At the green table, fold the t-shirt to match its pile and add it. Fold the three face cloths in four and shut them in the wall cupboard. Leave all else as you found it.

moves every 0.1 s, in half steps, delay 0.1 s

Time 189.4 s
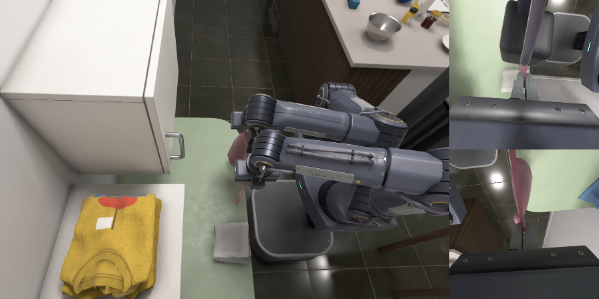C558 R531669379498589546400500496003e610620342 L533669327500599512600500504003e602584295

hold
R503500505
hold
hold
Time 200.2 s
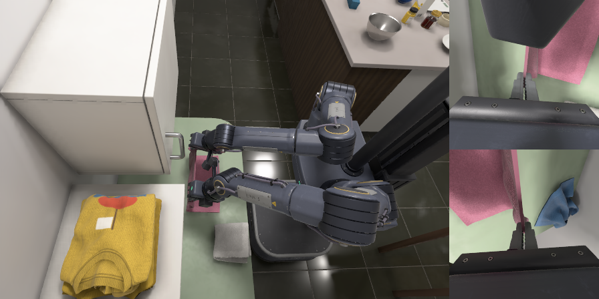C558 R487707379454583532412453496003e586633342 L489707328453588511588547503003e566607286

R509504504498500499500 L509504498
R520510503496498501500 L519510497499498502500
R531516502495496505500 L530516497498498506500
R539522502492496506500 L538520497498500506500
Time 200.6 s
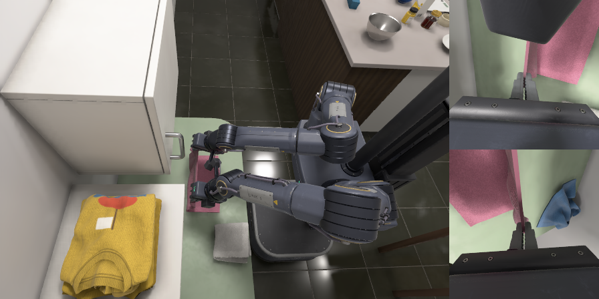C558 R490709379452583529413451496003e588630342 L492709328451587511587549503003e567604289

R539526502490496506500 L538524496498500506500
R537528501490494506500 L538528496498498506500
R536530503490494506500 L540532496498498506500e494504507
R534532503490496508500 L538536496498500506500e485528461
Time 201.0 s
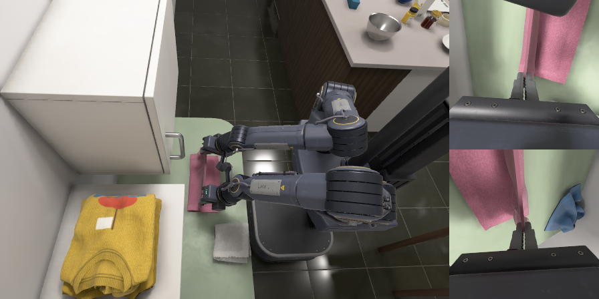C558 R498716379447582521415447496003e590623345 L500715328447584510585553503003e567602294

R532532502492496508500 L533534494500500508500e482540444
R534534503492494506500 L532534496500498508500e481544447
R534536505492496506500 L530532497498498508500e481546456
R530532506494496507500 L529534499498500508500e480546464
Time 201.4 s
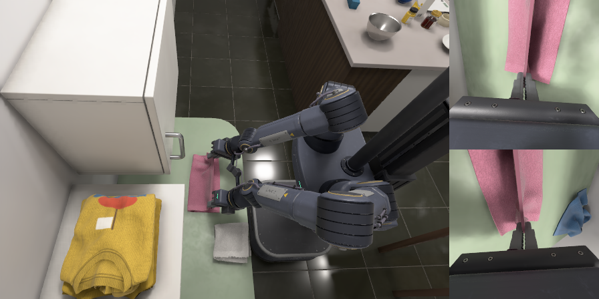C558 R505724378443581515418442497003e580610361 L507723327443581510582557502003e563611283

R520520503496496507500 L521524497500500506500e486534476
R512512503497498505500 L513514497501498504500
R507504504498500501500
hold
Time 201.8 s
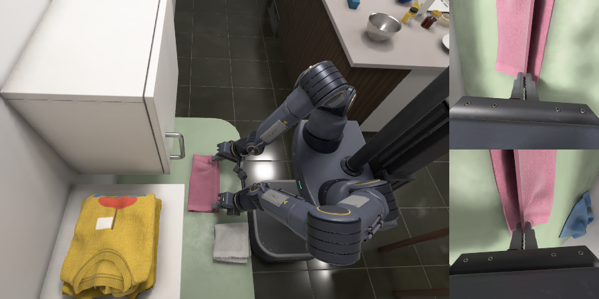C558 R508727378440579512420440497003e572607371 L510727327440580511580560503003e561616279

hold
hold
R505500505 L507502496
R511502505499500502515 L511502497499500502515
L509500496
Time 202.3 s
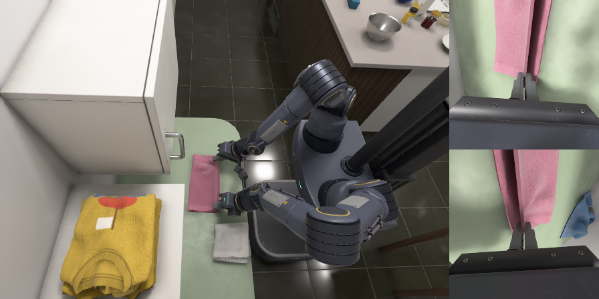C558 R509727378440579511420440497003e571607372 L511727327440579511580560503003e561617279

R505498505
R502496507 L502498499498498499500
R501494502 L503496503
R505496503 L506496500
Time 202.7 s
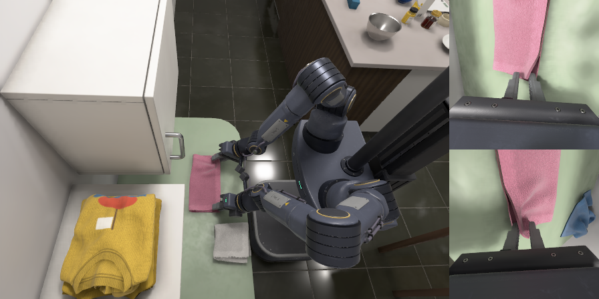C558 R509727378440579511420440497018e571607373 L511727327440579510580560503018e561616279

R511496507 L512496495
R517494515 L519494490
R525492521 L524490486
R533488525 L534486480
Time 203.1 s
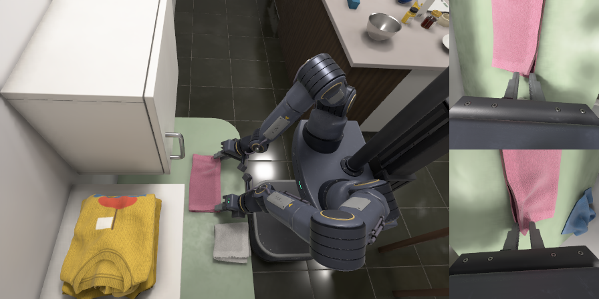C558 R513726381440579511420439497018e571604376 L515726324440579510580560503018e564615276

R537482526 L539482477
R525480521497504497500 L526482486504494499500
R509480513493506496504e517480513 L511480497507488496504
R499476510489510493500e523478514 L504474499512482493500
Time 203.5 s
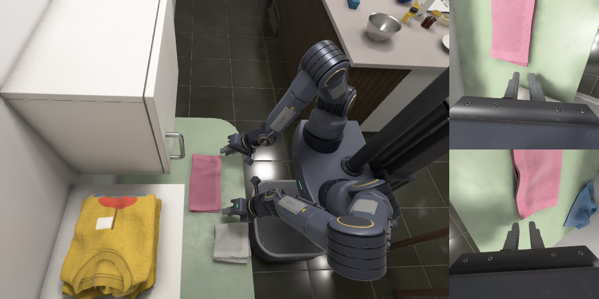C558 R518722385441580511419441500018e573600382 L520722321441580510581559508018e569611274

R498468514487512493506e528472520 L502466501517476490506
R500462516486514492500e533472517 L504462501517472490500
R500464516486514492508 L503464503517472490508
R495470517483516494500 L500470508517474490500
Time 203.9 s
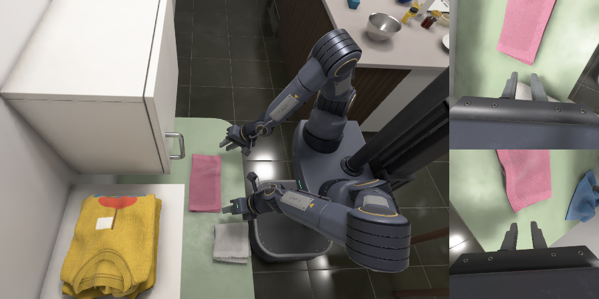C558 R517715388447584508417446514026e580594385 L521715321445583509581550531026e577603276

R492476523483520495500 L496476515517474492500
R488482530480522497500 L493482521514472493500
R486484529478524498505 L492486525514472493504
R484486531478526498500 L490488529514474493500
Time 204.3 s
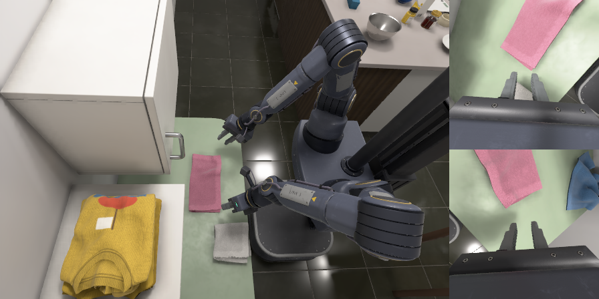C558 R515711394450587503419453536031e581591392 L519711325448585508575541553030e578600280

R486486531480526499500 L491488527514472493500
R486488529480526499500 L491488527512472495500
R486486529478526498504 L491486527512474495504
R486486529478524498500 L491486527514474495500
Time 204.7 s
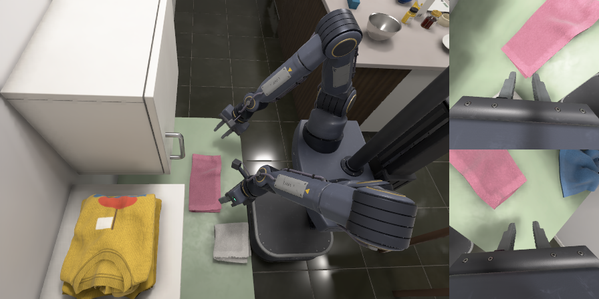C558 R511708400451587498428461558035e580590399 L516708331451587506563531571034e575600284

R486486531478524498500 L491488527514472493500
R486486531478526498500 L491488527514472493500
R484486529480526499504e495500526 L491488527514472493504
R486486529480524499500e493500525 L491488527514474495500
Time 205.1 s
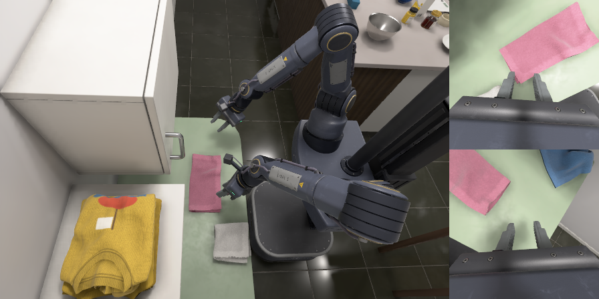C558 R507705407452587493441473576039e580589404 L514706337454589505547519586038e573600286

R486486529477524500500e494502515 L491486527514474495500
R484486529477526500500e493502513 L489486526514472493500
R486486529478526498504e493504513 L491488527514472493504
R484486531478526498500e493504513 L491488527514472493500
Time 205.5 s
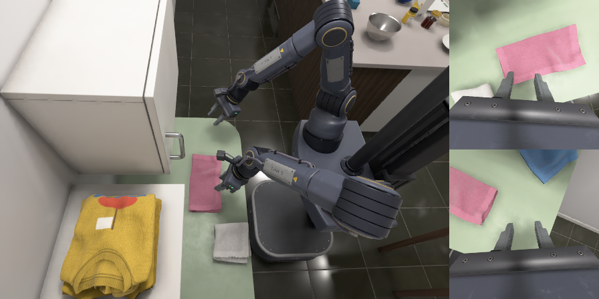C558 R504702413450586488457488590043e579589407 L512703343457590505529508595042e571601289

R486486529480524499500e491504512 L492488525512474495500
R491488520486518498500e492502508 L493490519509480496500
R495492511490510499500e495502505 L497494512507488498500
R499496504e496504501
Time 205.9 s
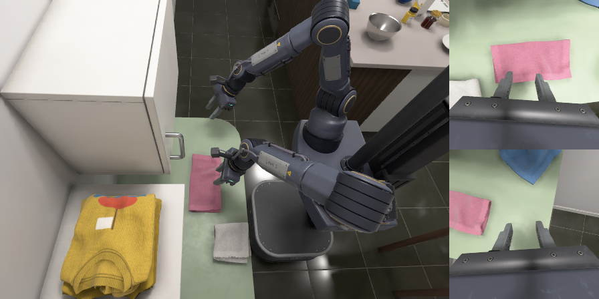C558 R501700418449585484470500595043e577590409 L510701347460591506514500599042e569602291

R501498502500502500500e498502499 L502498501
R502498501
hold
hold
hold
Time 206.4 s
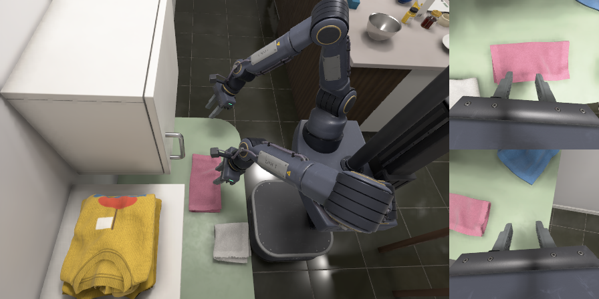C558 R501700418449585485471500596043e578590409 L510701347460591506514500599042e569602291

R502498499 L502500499
R503500497
hold
L502498499
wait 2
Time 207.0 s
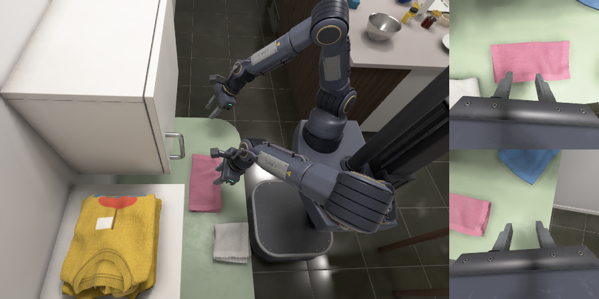C558 R501700418449585485471500596043e578590409 L510701347460591506514500599042e569602291

R499498504499498502500 L496506514498496499500
R497498510499496502500 L490514529496494499500
R498500516497494503500 L485522544495492497500
R497502520497494503500 L482526553493490494500
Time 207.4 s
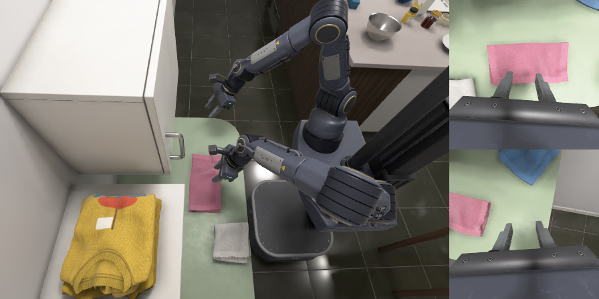C558 R500700420449584482468500595043e577590412 L508705352461592502510502599042e564605297

R494502523499494504500 L482528561491490496500
R494500521499492504500 L479530563491488496500
R496500522498492506500 L480530561493488496500
R496502522498492506500 L480528559493490496500
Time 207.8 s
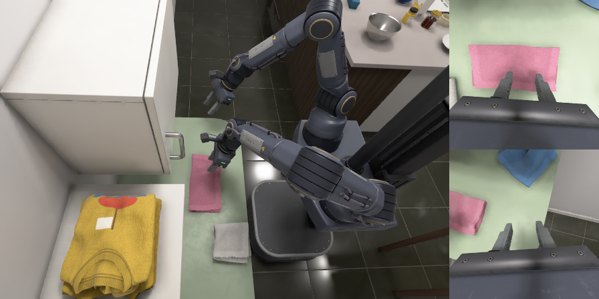C558 R499701425447582479463500593043e575591418 L503711366465593492502509600042e555613313

R495500519499494504500 L482530553495490497500
R493500519499494502500 L485534548497492497500
R492502516 L490538539498496499500
R492502514 L494540530
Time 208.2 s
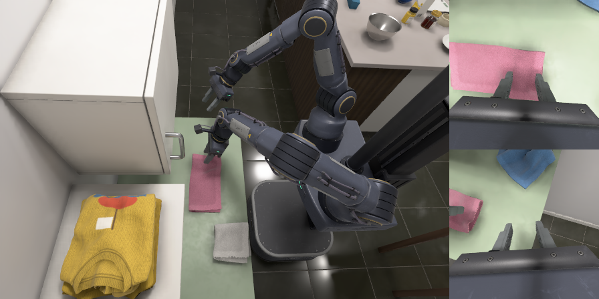C558 R497702430447581476459500591043e573593421 L499719377468594487496512599042e550622326

R493502511 L496536522
R496500509 L496532515
R497498503 L500526508e489526510
R500498500 L501520502
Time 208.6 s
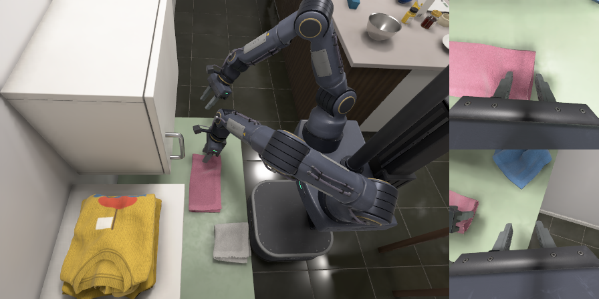C558 R495702432447581476459500591043e571594421 L498727381468594487496512599042e548628330

L502518499
L501516498
L501512498
L502506499
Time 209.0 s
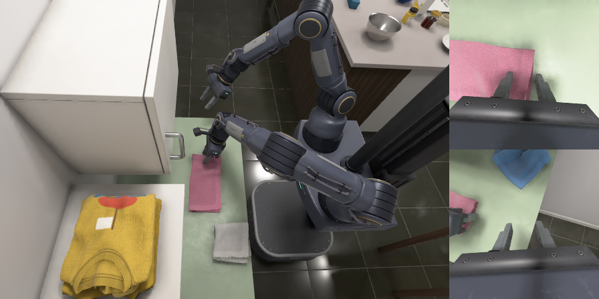C558 R495702432447581476459500591043e571594421 L498730381468594487496512599042e547630331

L502502499
hold
hold
L503502497500500500493
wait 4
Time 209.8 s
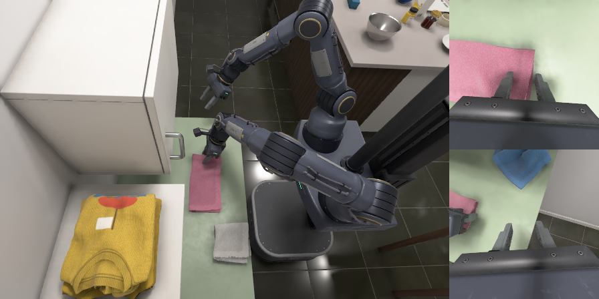C558 R495702432447581476459500591043e571594421 L498731381468594487496512599035e547630331

hold
L502502499500500500492
L502502494
L502502492501500498493
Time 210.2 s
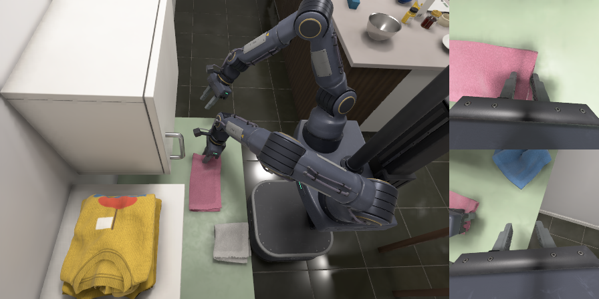C558 R496702432447581476459500591043e571594421 L498730380467594487496513599027e547630331

L503502488
L503502490500500500492
L503502488
L503502488500500500493
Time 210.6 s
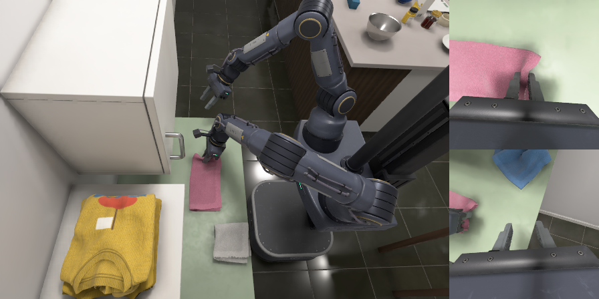C558 R496702432447581476459500591043e571594421 L498730379468594487496513599015e547630330

L503502488500500500493
L503502488500500500494
L504502486500500500494
L503502488500500500495
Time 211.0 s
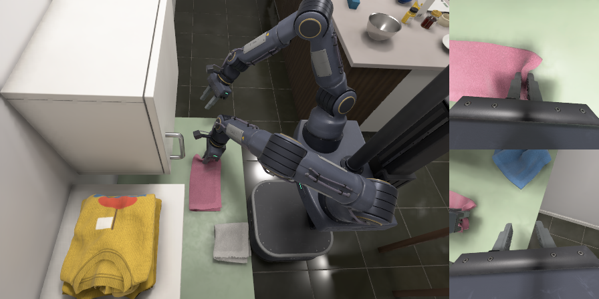C558 R496702432447581476459500591043e571594421 L498730377468594487496513599011e547629329

L503502490500500500495
L502502492501500498495
hold
hold
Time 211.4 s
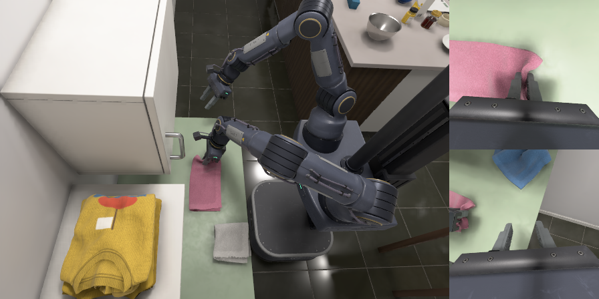C558 R495702432447581476459500591043e571594421 L498730376468594487497512599010e547629328

hold
L502490494504500501500
L502478492506500500500
L503464488511500499500
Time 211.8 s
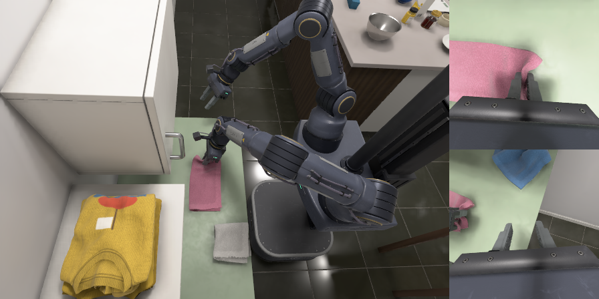C558 R495702432447581476459500591043e571594421 L498728375468594489497510599010e547627326

L502454486513500497500
L503452482515500498500
L502454476515500500500e511474443
L502456469514500502500e514476439
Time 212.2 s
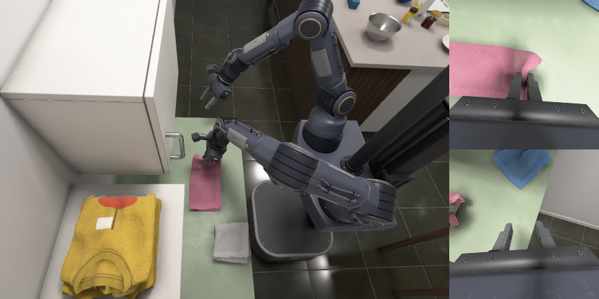C558 R495702432447581476459500591043e571594421 L499718372469595500497499600010e550620315

L503462464512500501500
L504464460515500500500
L504468460515498500500
L503476455512500501500
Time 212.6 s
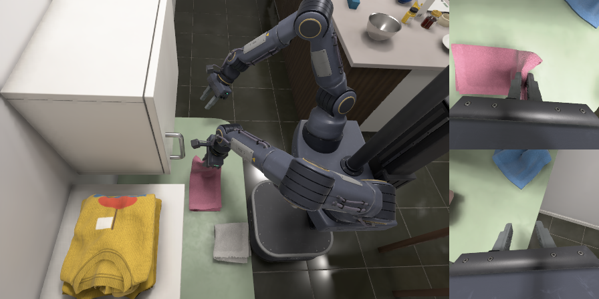C558 R496702432447581476459500591043e571594421 L499711364469595509496489599010e554615302

L504480453512500501500
L502484451515500500500
L502488451515500500500
L502494451514500502500
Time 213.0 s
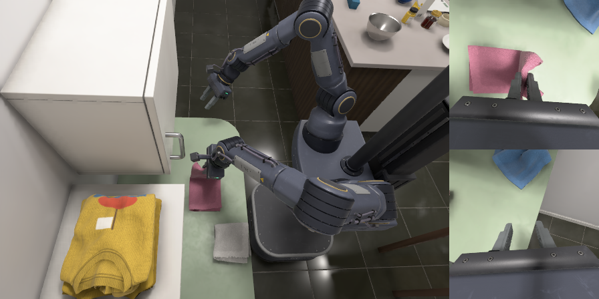C558 R495702432447581476459500591043e571594421 L499707353468593519497479598010e560613289

L504500452512500501500
L502504451515500500500e518516439
L504512453515500500500e514524439
L503520455514500502500
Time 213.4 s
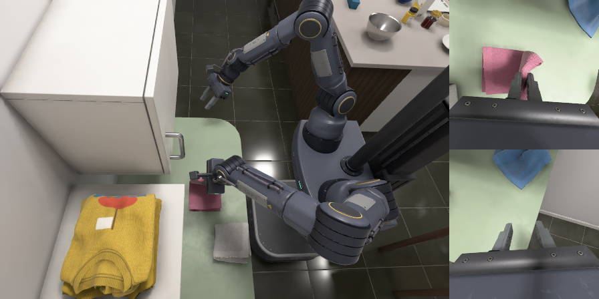C558 R495702432447581476459500591043e571594421 L499709343468590529497469595010e564615276

L504526460516500502500
L503534466516500500500
L503540472515500500500
L502542478515500500500
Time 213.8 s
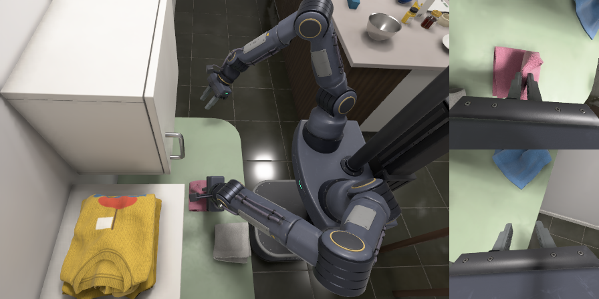C558 R496702431447581476459500591043e571594421 L500716335468586539497458591010e566623266

L502542486514500502500
L502534492512500501500
L503520497
L502508499502500501500
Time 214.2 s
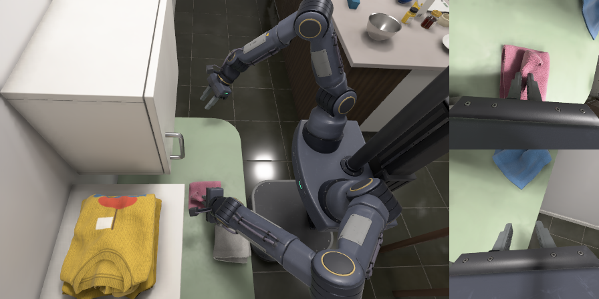C558 R495702431447581476459500591043e571594421 L500723333468583546497450587010e565631260

hold
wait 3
L501500498498500499510
L501502496496500499514
L502502494496500501500
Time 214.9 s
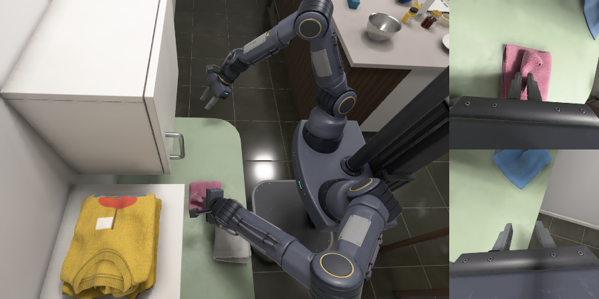C558 R495702431447581476459500591043e571594421 L500724332468583546497451587010e565631260

L502500494496500501516
L503500495494500500500
L502500492492500500500
L502502492490500499500
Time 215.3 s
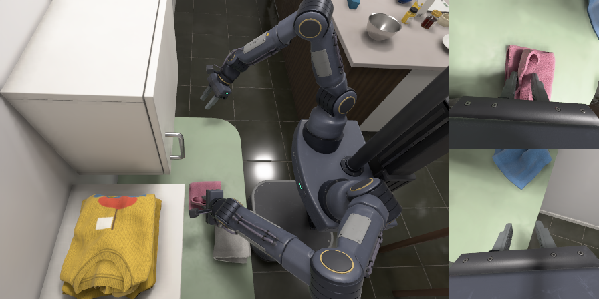C558 R495702431447581476459500591043e571594421 L500725331468585542497455589026e565629262

L503502490490498499500
L503500488490500499500
L504500486490500499500e498492508
L504502478485500500500
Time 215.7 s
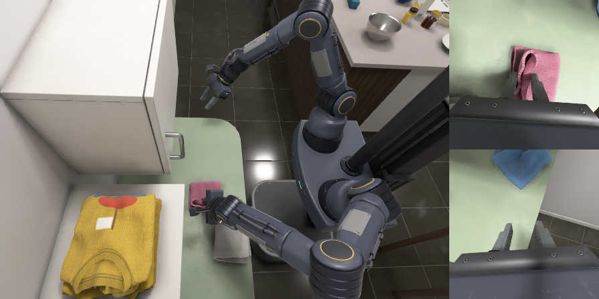C558 R495702432447581476459500591043e571594421 L500725329468588535497462592026e564626265

L505502472482500499500
L506500469480500499500
L507496467480500499497
L508490469482500499509
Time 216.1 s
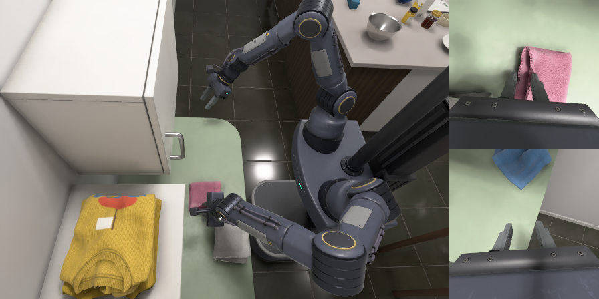C558 R495702432447581476459500591043e571594421 L501725322468592523497475597026e564620270

L508482475482500499505
L507466481484500500500
L508452494485500500490
L509450515489500503493
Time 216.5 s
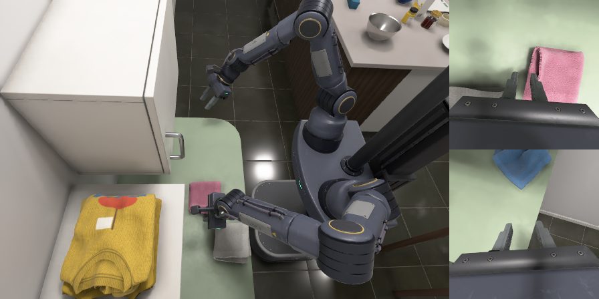C558 R495702432447581476459500591043e571594421 L502720317468594511496487599018e567613274

L509454537492500508500e511468530
L509456546493498511500
L509458546495498511494
L506468533496500509500
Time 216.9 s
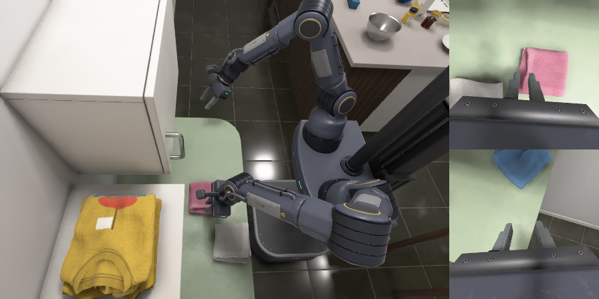C558 R496702432447581476459500591043e571594421 L503710325463593505496493600016e570605281

L505482520497500505500
L504490509
hold
hold
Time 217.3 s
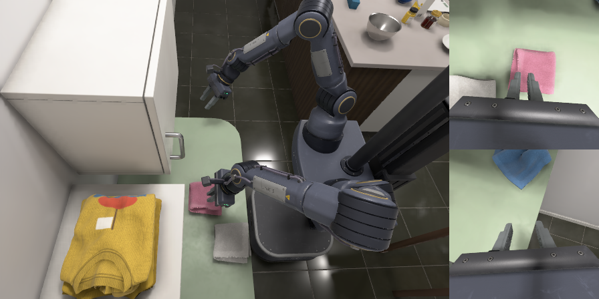C558 R495702432447581476459500591043e571594421 L504706329459591503496495600009e571604283

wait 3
R502498499
R503498497 B500499500
R504498493 B501497500
R505498489 B502495500
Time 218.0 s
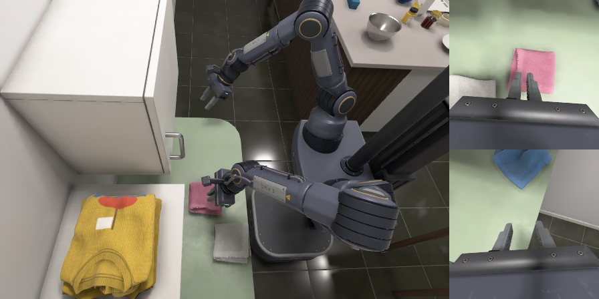C558 R496702431447581476459500591043e571594421 L504706329459591503496495600009e571604284

R505500487 B502493500
R506500485 B502492500
R506498483 B502490500
R507498479 B502489500
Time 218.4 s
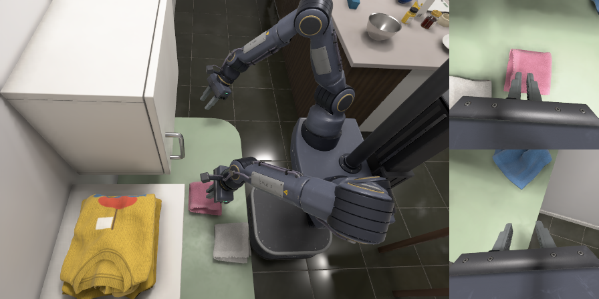C558 R495702431447581476459500591043e571593424 L503706333460591503496495600009e570604287

R508498475 B503488500
R510498476 B504488500
R511500472 B504486501
R510500471 B504485501
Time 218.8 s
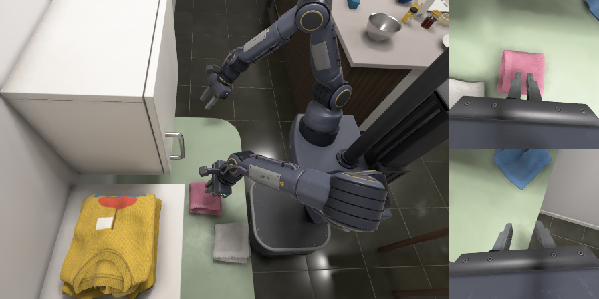C558 R495702431447581476459500591043e571592428 L501707338460591503496495600009e568604293

R511498472 B504485500
R512498468 B504484500
R511498468 B504484500
R510498470 B504484500
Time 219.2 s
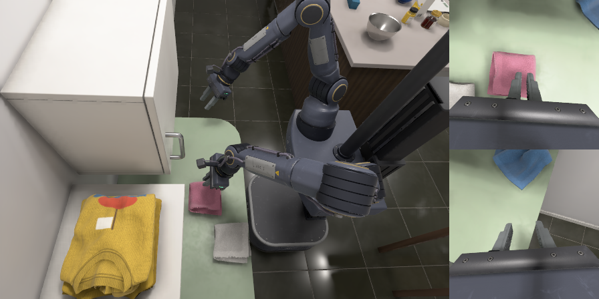C558 R495702431447581476459500591043e571591433 L499706345459591503496495600009e566604299

R511498468 B504484500
R512500470 B504485500
R512498470 B504485500
R509498473 B503486500
